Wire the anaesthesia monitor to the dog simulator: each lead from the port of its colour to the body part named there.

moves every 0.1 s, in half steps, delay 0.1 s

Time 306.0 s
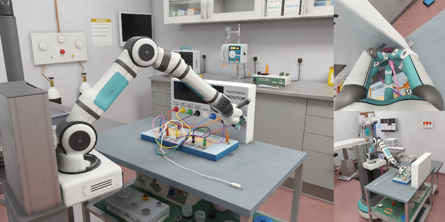C515 R584602588547554570456583465008t500491641i510497641m511508643r490509642l491497641e478512505

R515500519t500521482
R517498520
R518500522i467510467
Rl534509466
Ri467509468r525471464
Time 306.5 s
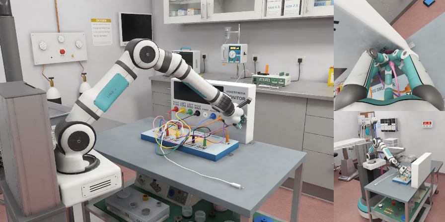C515 R585602589547554570456583465007t500493639i510498640m511509643r490509642l491499641e479514506

hold
hold
R515500519
R518500522
hold
hold
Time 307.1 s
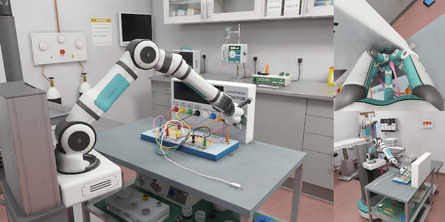C515 R586602590547554570456583465007t500494639i510499640m510509643r489509642l491499641e480515507

hold
R508500509
R500500500
R497500495
R497500495t500515488i473508477m479476474r521477475l528508476
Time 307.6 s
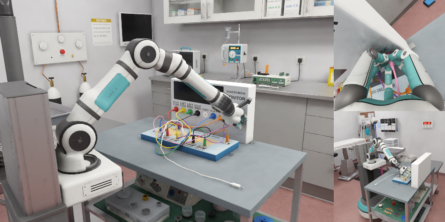C515 R585602590547554570456583465007t500493639i510498640m511508643r489509642l491498641e479514507

Rt500506496i490503493m492491493r508491493l511503493
R498500499t500501500i500501500m500501500r500501500l500501500
R497500497t500501499
R495500493m499499499r501499499
R489498488t500498501i501499501m499501500r501500500l498499501
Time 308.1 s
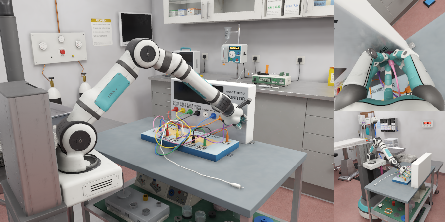C515 R585602590547554570456583465012t500490641i511498641m513511644r488511644l489498642e479514506

R486498482t500495503i504498503m499503501r501502501l495498502
R489498488t500494503i505498503r501503501l494498502
Rt500495503i505498503m500503502r501503502l495498503
R498496499t500495502i504498502m501503501r500503501l496498502
Rt500496502i503498502m501503501r499503501l497498502
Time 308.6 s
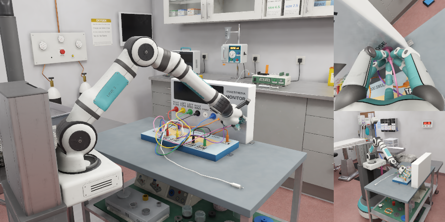C515 R583602587547554570456583465019t500484644i516495645m512514645r489514645l483495645e478512505

Ri503499502m500502501r499502501
Rt500498501
hold
Rt500499501
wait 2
R492490488500502500500t500496500i504499500m502503500r498503500l496499500
R481484473499502502500t500495500i505498500m503504500r498504500l495498500
R470474455500504503500t500496500
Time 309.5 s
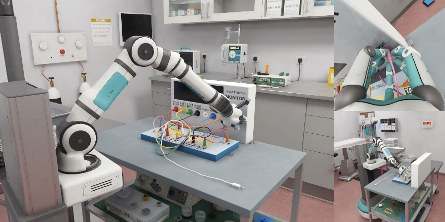C515 R582601586548554569456583465028t500478647i521494647m513517647r487518647l479493646e475510503

R464466439500508503500i502499500r499502500
R458458418499516502500
R456456402496524502500
R458460394495538503500
R465470389493552505500
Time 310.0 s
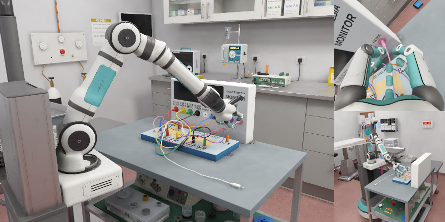C515 R572591565557556560450582472034t500475647i524492647m515520647r486520647l476492646e457496492

R468484389491560511500
R472494393488562516500
R480500411490554520500
R487506433493540520500
R488510447496532520500
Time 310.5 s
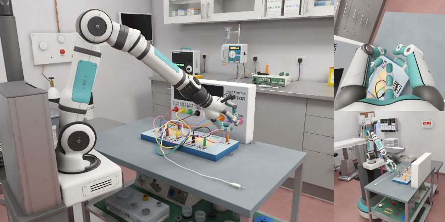C515 R565589537570568522431573496034t500475647i524492647m515520647r486520647l476492646e443491487

R489508445496534520500
R490514430498542530500
R490522414501548541500
R490532409506550548500
R493538408509548550500
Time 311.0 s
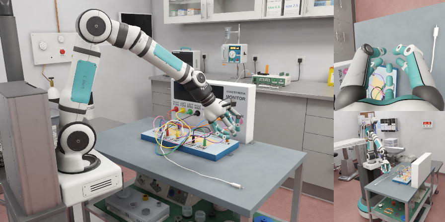C515 R562593520555584500418554521034t500475647i524492647m515520647r485520647l476492646e445492486

R494548410514546550500
R495558412516542549500
R497564425514534542500
R498564442510524531500
R498556463504514520500
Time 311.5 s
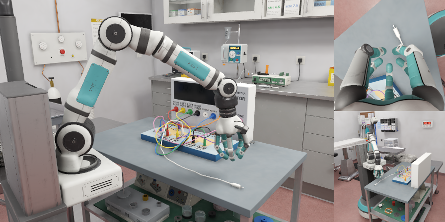C515 R559610495508600499421508560034t500475647i524492647m515520647r485520647l476492646e466500483

R497542482501506511500
R500522494
R498506499
hold
hold
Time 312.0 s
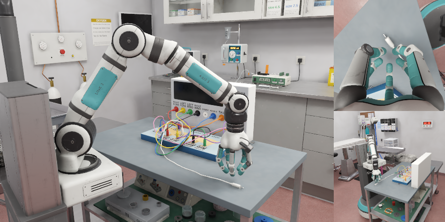C515 R559618492501600500423501564034t500475647i524492647m515520647r485520647l476492646e471502483

R502508486
R507518474500502500500
R507526471
R505528473
R503528481
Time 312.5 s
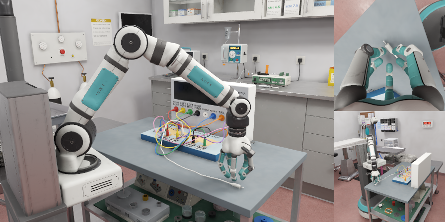C515 R560621487501600500424501565034t500475647i524492647m515520647r485520647l476492646e474504482

R501526493t500502500i498501500m499499500r501499500l501501500
R498518499t500505500i495502500m497496500r503496500l504502500
R497512500t500505500
R498506499t500499500i496501500m497496500r503496500l504501500
R500502497t500501499i498500499m498499499r501499499l501500500
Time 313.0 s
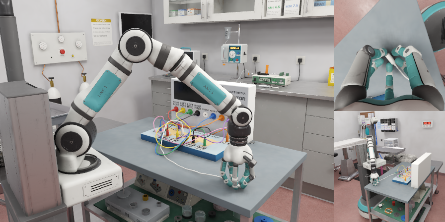C515 R561628485501600500424501565028t500479647i520494647m514517647r487518647l479493646e477506481

R500500497
hold
hold
R498498499498500499500
R497496500489500488500
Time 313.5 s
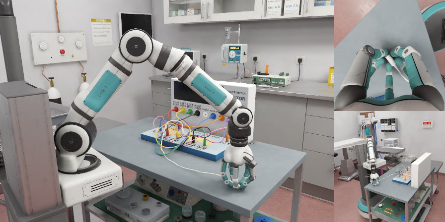C515 R561628485501600500424501565027t500479646i518494646m513517647r487517646l480493646e477506481

R493494502479502476500
R490492505472502468500
R492492506471500466500
R492494506472500468500
R493494505474500469500
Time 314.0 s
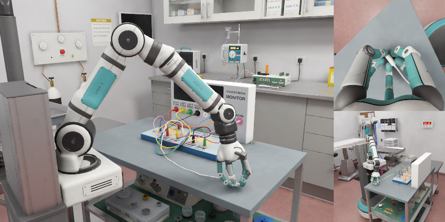C515 R560627485525594478428533561027t500479646i518494646m513517647r487517646l479493646e468501486

R493494505475500470500
R492496503475500470500
R492496503475500470500
R495496503480500474500
hold
